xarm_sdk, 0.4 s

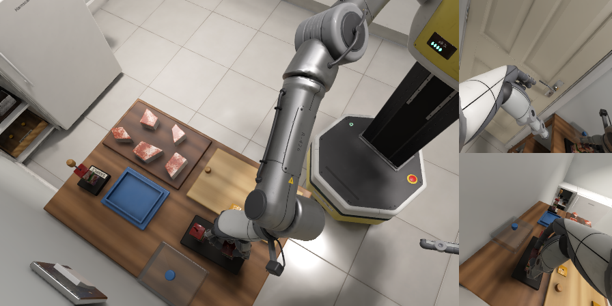R 840 -3 101, 30 16 -94, 47 -88 0, 13, tips 16 30 122, 18 70 123, 7 47 71, -11 45 63. L 582 283 240, 78 -51 -37, -55 -84 2, 104, tips 9 10 133, 25 -112 135, 7 -113 135, -11 -113 131. Camera 862 91 834, -22 -35 -91, -79 61 -5
right.set_servo_cartesian([839.7, -2.8, 100.6, 179.8, -20.0, 28.1])
right.set_gripper_position(108)
right.move_thumb(16.2, 29.5, 122.2)
right.move_index(17.8, 70.5, 123.4)
right.move_middle(7.1, 47.4, 71.5)
right.move_ring(-10.5, 45.4, 63.4)
left.set_servo_cartesian([582.3, 282.7, 240.1, 176.6, -68.4, -29.9])
left.set_gripper_position(850)
left.move_thumb(8.8, 9.9, 133.1)
left.move_index(24.9, -112.5, 134.8)
left.move_middle(6.5, -112.5, 135.3)
left.move_ring(-11.4, -113.2, 131.3)

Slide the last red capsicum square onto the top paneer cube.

right.set_servo_cartesian([839.4, -2.3, 86.5, 179.8, -20.0, 28.2])
right.set_gripper_position(120)
right.move_thumb(16.2, 28.7, 122.0)
right.move_index(17.8, 71.7, 123.4)
right.move_middle(7.1, 47.4, 71.4)
right.move_ring(-10.5, 45.4, 63.3)
left.set_servo_cartesian([582.2, 282.7, 240.1, 176.8, -68.5, -30.1])
